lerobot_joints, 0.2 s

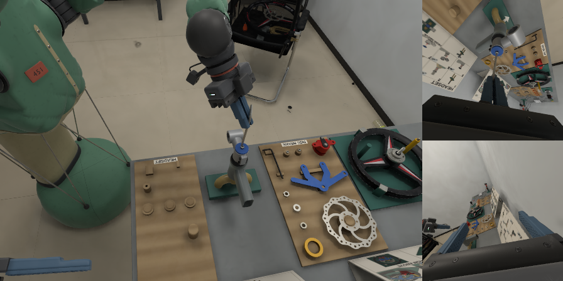R joints 141 -8 111 112 -64 -97 73, 699 -598 448, 91 33 -23, 30 -94 -16, 110. L joints 120 16 -103 95 -91 62 -122, 826 -161 311, 52 -24 -82, 41 91 -1, 4. Torso joints 505. Base. Camera 816 -568 772, -10 58 -81, 97 23 5
{"right_j1.pos": 141.0, "right_j2.pos": -7.9, "right_j3.pos": 110.7, "right_j4.pos": 111.7, "right_j5.pos": -64.5, "right_j6.pos": -97.1, "right_j7.pos": 72.9, "right_grip.pos": 100, "left_j1.pos": 120.0, "left_j2.pos": 16.2, "left_j3.pos": -103.4, "left_j4.pos": 94.7, "left_j5.pos": -91.2, "left_j6.pos": 62.4, "left_j7.pos": -121.7, "left_grip.pos": 3, "t1.pos": 505.4, "forward.pos": 0.0, "left.pos": 0.0, "turn_left.pos": 0.0}

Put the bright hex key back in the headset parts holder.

{"right_j1.pos": 141.0, "right_j2.pos": -7.8, "right_j3.pos": 110.7, "right_j4.pos": 111.7, "right_j5.pos": -64.5, "right_j6.pos": -97.1, "right_j7.pos": 72.9, "right_grip.pos": 100, "left_j1.pos": 120.3, "left_j2.pos": 16.4, "left_j3.pos": -103.2, "left_j4.pos": 95.0, "left_j5.pos": -91.6, "left_j6.pos": 62.3, "left_j7.pos": -120.1, "left_grip.pos": 0, "t1.pos": 505.4, "forward.pos": 0.0, "left.pos": 0.0, "turn_left.pos": 0.0}
